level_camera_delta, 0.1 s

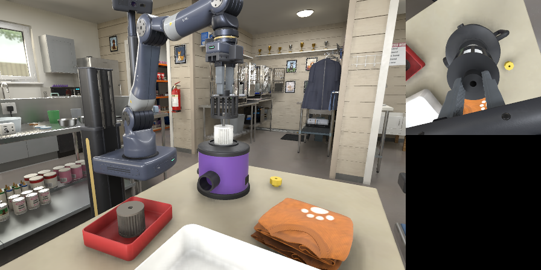R 62 4 629, 0 100 0, 69 0 73, 28. Base. Camera 299, 0 21 98, 100 1 0

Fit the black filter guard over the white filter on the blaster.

R499531500500500500472 B500500500
